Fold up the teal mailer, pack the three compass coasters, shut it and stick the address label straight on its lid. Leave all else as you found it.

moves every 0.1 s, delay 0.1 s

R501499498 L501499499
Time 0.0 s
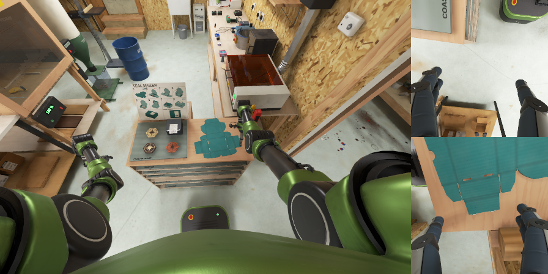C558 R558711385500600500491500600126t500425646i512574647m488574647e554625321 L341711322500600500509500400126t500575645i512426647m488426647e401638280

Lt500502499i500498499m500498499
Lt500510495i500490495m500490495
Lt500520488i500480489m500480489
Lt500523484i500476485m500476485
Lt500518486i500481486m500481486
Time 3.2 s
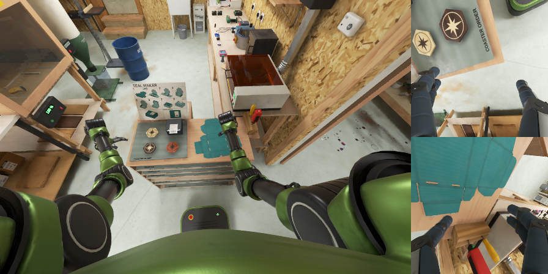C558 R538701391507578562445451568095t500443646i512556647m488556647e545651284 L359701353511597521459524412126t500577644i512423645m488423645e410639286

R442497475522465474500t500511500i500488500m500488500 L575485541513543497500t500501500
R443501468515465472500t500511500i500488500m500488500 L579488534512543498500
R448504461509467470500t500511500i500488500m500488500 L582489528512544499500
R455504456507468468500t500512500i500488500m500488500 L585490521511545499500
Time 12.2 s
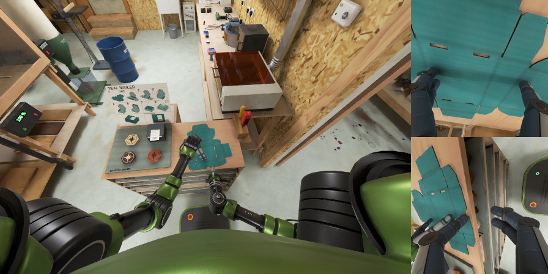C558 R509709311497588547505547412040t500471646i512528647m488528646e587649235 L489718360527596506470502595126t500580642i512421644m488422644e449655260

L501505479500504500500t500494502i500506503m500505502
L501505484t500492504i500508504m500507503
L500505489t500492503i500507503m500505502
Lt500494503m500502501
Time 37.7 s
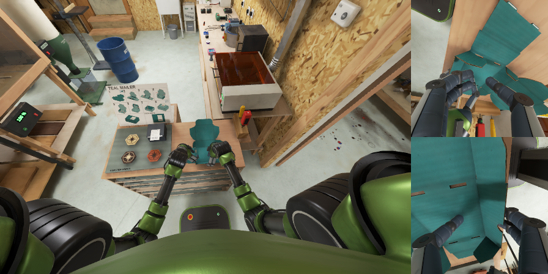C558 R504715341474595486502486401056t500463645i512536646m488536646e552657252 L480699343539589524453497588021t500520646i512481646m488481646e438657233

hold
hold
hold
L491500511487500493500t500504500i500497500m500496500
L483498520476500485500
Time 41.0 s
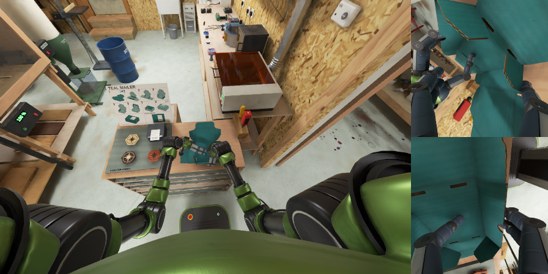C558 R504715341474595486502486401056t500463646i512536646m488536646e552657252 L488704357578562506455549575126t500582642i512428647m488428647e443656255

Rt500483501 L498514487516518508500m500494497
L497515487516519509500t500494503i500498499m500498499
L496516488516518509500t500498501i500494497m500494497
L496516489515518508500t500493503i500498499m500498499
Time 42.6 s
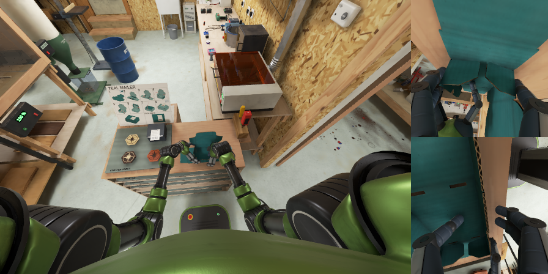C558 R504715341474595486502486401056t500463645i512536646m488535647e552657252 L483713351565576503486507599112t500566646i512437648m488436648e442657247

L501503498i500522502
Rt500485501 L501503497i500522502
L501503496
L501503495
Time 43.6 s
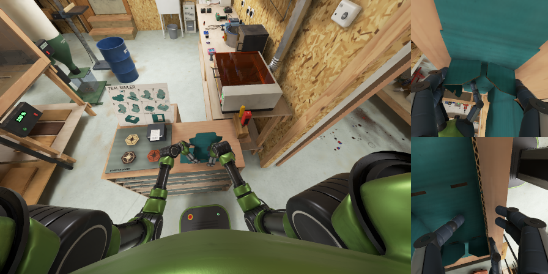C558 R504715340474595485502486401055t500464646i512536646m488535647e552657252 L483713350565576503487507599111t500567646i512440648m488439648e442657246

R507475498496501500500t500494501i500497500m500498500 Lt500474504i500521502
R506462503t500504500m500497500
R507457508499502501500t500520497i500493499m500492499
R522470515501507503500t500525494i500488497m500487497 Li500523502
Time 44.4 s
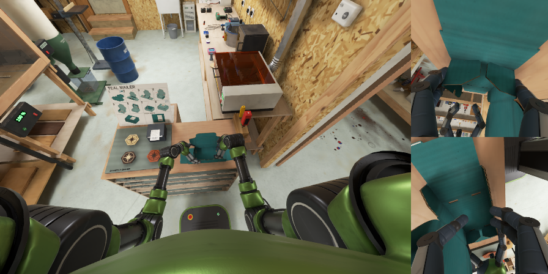C558 R519702348465593490488485402037t500472645i512527646m488526646e552657252 L483713349565576503487507599111t500567646i512440648m488438648e442657245

R534512552505512505500t500504500i500496500m500495500
R519522551504507503500t500505500i500495500m500495500
R509530540503505501500t500502500i500498500m500499500
R497525522t500507498i500495499m500494498 Li500526502
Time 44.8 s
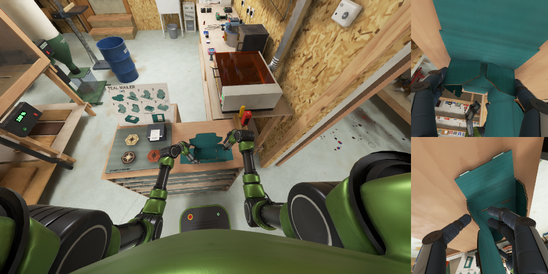C558 R530706364457590500476488404026t500478645i512522647m488521647e551657259 L483713349565576503487507599111t500566645i512439648m488438647e442657245

R487514506t500502500i500497500m500499500
R482505495t500504499i500497499m500496499
R482501489t500508497i500494498m500493498
R489501485t500499501i500500501m500501501
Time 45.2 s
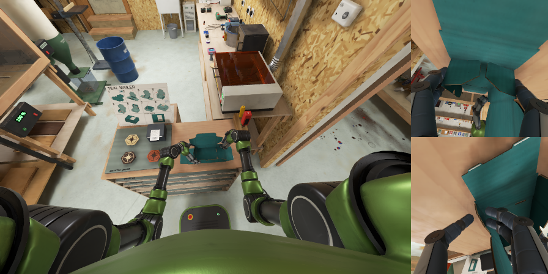C558 R527712367458591502474489404019t500482645i512518646m488517646e551657263 L483713349565576503487507599111t500566645i512439648m488438647e442657244

R495500481m500503501
R498500479i500503501 L500503498500500500500
R497501478t500497501
R494501479
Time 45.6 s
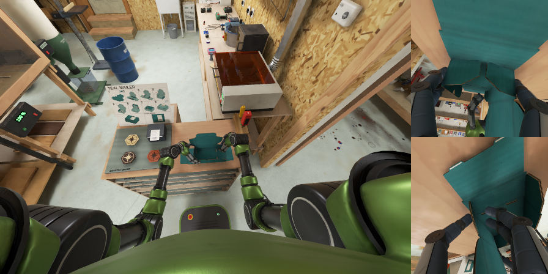C558 R525712361458591502474490404022t500479646i512519647m488518646e551657258 L483713349565576503487507599111t500566645i512439648m488438647e442657244

R491501480
R487501483
R484500486t500502499
R482500489
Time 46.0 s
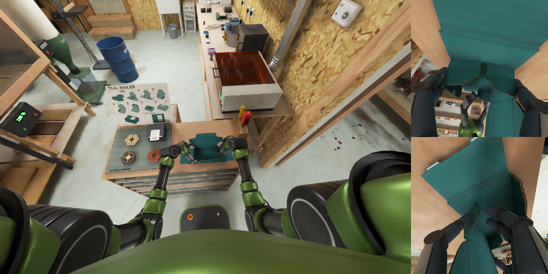C558 R522712355458591502474490404024t500478646i512519646m488519647e552657252 L483713349565576503487507599111t500566645i512439648m488438647e442657245

R483500492t500503499
R493500495t500505499
R504497498500499501500t500508498
R508480499t500510498
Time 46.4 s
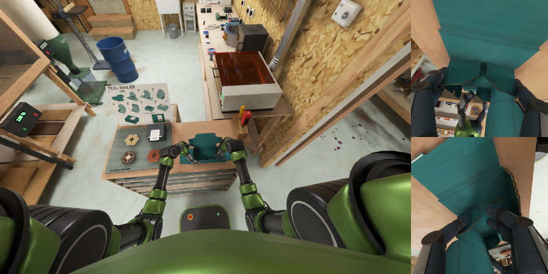C558 R519712353458591502473490404028t500474646i512519646m488519647e552657250 L482713349564576503487507599111t500566645i512439648m488437647e442657244

R509464497t500510498
R521469485
R536487471t500499500
R544505464t500497501
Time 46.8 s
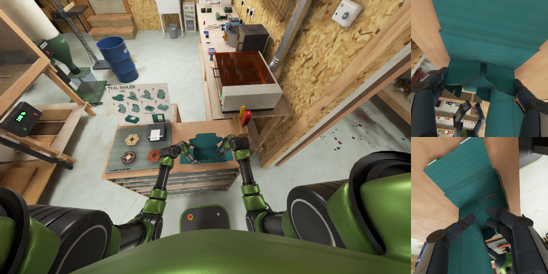C558 R524703351458591502474490404018t500484644i512519646m488519647e552657248 L483713349565576503487507599111t500566645i512439648m488437647e442657244

R541513465t500496501
R533524472
R524531478
R508527487
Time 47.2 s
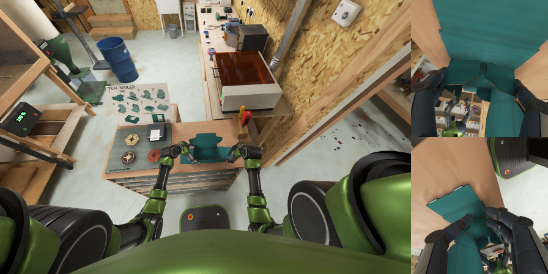C558 R536708340457590502474490404022t500480645i512519646m488519647e551656237 L483713349565576503487507599111t500566645i512439648m488438647e442657245

R493515494
R484505501
R482501506
R487500513
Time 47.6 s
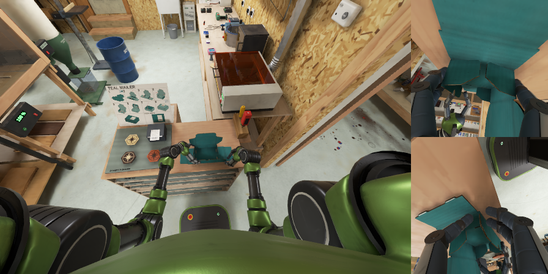C558 R535714339458591502474490404022t500480645i512519646m488519647e551656234 L483713349565576503487507599111t500566645i512439648m488438647e442657245

R492500520
R494500523
R492501523
R487500521
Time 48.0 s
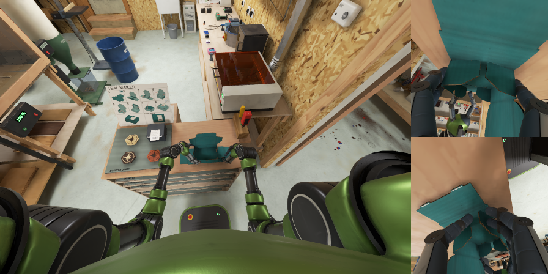C558 R532714345458591502474490404023t500480645i512519646m488520647e552657240 L483713349565576503487507599111t500566645i512439648m488438647e442657245

R482500517
R479500512m500497499
R479500507
R492500503
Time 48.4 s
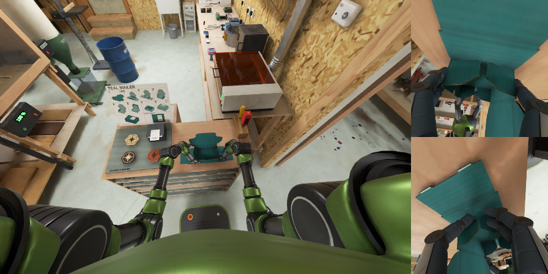C558 R526714350458591501474490404022t500480645i512519646m488519646e552657246 L482713349565576503487507599111t500566645i512439648m488438647e442657245

R504496501 L502502498
R510479500m500501501
R509463500499503501500t500497500i500502500m500503501
R510464500494512502500m500503501
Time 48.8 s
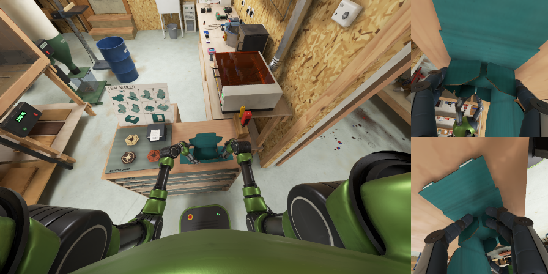C558 R527711351457591502474490404022t500480645i512519646m488518646e552657247 L483713349565576503487507599111t500567645i512439648m488438647e442657244

R514478501489522504500t500496500i500504500m500505500
R517491502485528506500
R517497503485529506500t500497500i500504500m500504500
R516498503485528506500m500503500
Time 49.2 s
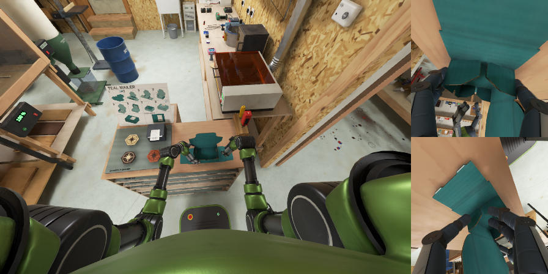C558 R531703351453588502453477415030t500476646i512523646m488523646e552657249 L483713349565576503487507599111t500567645i512439648m488438647e442657245

R516499502486528505500t500496500i500504500m500504500
R517498502485530506500
R518499502483533506500t500496500i500504500m500504500 Lt500477504m500517502
R519498503482534507500t500496500i500504500m500504500
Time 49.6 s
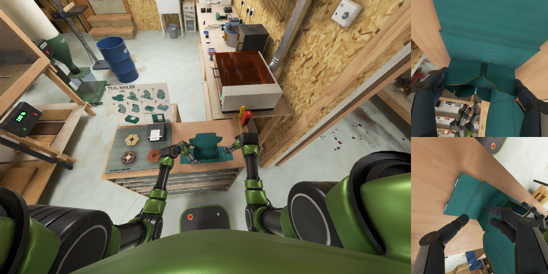C558 R536703352448585503431460440038t500472646i512527646m488527646e552657253 L483713349565576503487507599111t500567645i512439648m488438647e442657245

R520499503481535507500t500496500i500504500m500504500
R519499503483533507500t500497500i500503500m500504500
R516499502485529506500i500502500
R511499501490519503500
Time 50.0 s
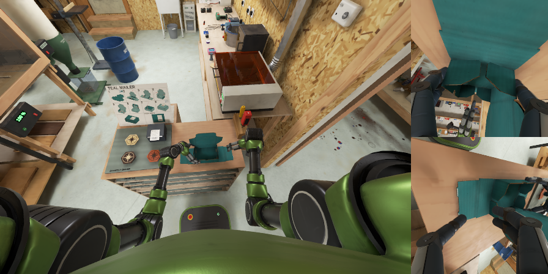C558 R542703354443582508419445480046t500468646i512531647m488531647e552657259 L483713349565576503487507599111t500567645i512439648m488438647e442657244

hold
R502499500498503500500
hold
R500499499
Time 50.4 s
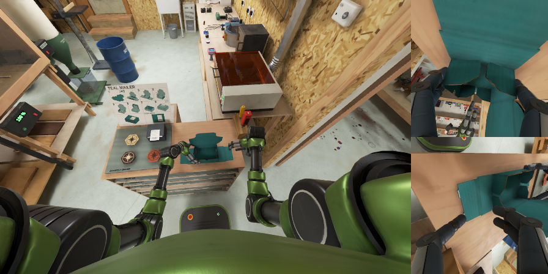C558 R545703354442581510418443494047t500467646i512531647m488532647e553657262 L483713349565576503487507599111t500567645i512439648m488438647e442657244

hold
R500504499 L501498498
R500514498500499500500 L501491498
R499522498 L501484499
R498526498 L500479500
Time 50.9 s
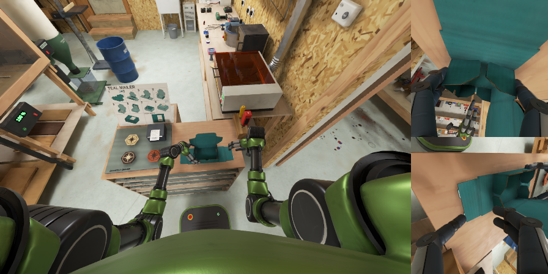C558 R545704354442581510418443494047t500467646i512532647m488532647e553657262 L483712348565576503487507599111t500567645i512440648m488438647e442657244

R494522498t500498500i500503500m500502500 L499482499
R487513498 L499489499
R481504497500500501500t500495500i500505500m500505500
R478498497500500503500m500504500
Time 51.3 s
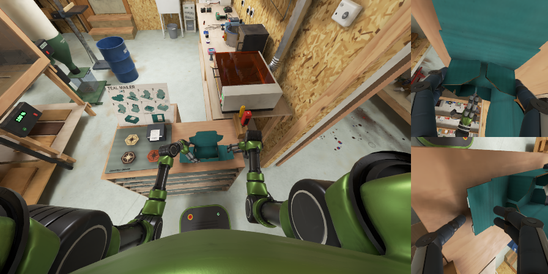C558 R543711354442581509418443494050t500466646i512533647m488533646e553657261 L483707348565576503487507599111t500567645i512440648m488438647e442657243

R481494497500500506500t500495500i500505500m500505500 L500502499
R486491498500500509500 L500508499
R491488499499500512500 L500513499
R492485499499500515500t500499500i500501500 L500516499
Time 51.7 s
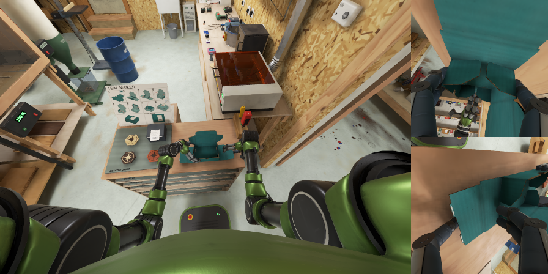C558 R536710353438578509421438494060t500461646i512538647m488538646e552657260 L483707348565576503487507599111t500567645i512440648m488438647e442657243

R491484499499500518500 L500516499
R489484498499500522500 L500517499
R489486498498500525500t500501500 L500514499
R489488498498500526500t500502500
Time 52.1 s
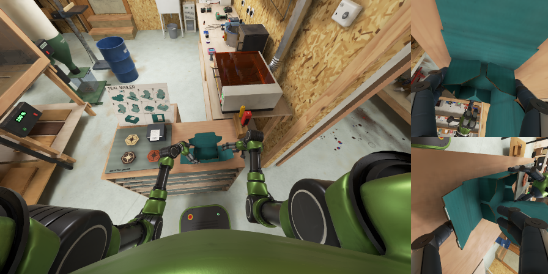C558 R533705353424565508435424495063t500458646i512539646m488539646e553657262 L483713349565576503487507599111t500567645i512439648m488438647e442657244

R490491499498500525500t500503500i500498500m500498500 Lt500476504m500516502
R491494499498500524500t500507500i500495500m500495500
R492495500498500525500t500513498i500490499m500490499 Lt500471504i500520502m500522503
R493496500498500527500t500519496i500486498m500486498
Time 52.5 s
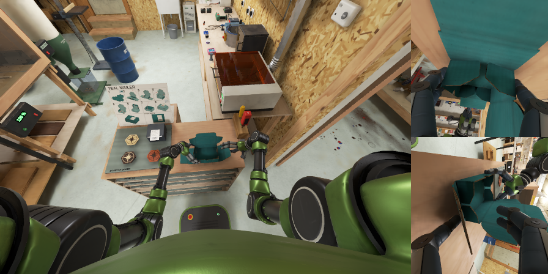C558 R529702353409541507459409497061t500459646i512537647m488537647e554656265 L483713350565576503487507599111t500566645i512439648m488437647e442657246

R493497499498500528500t500509498i500494499m500494499
R493499499498500528500t500495502i500505501m500505501
R492499499498500527500t500490503
R490501498498500525500t500490502
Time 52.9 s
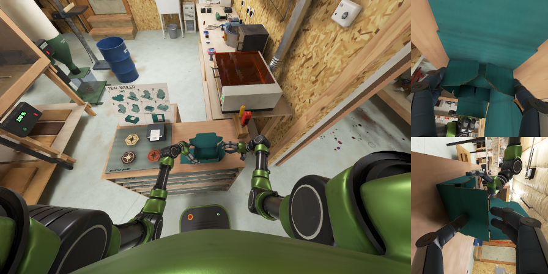C558 R527700353401511506489401499041t500470644i512529646m488529646e557656269 L483713350565576503487507599111t500564646i512437648m488436647e442657245

R490501499499501519500t500493501
R492501499499501511500 Lt500474503i500523502m500524503
hold
hold
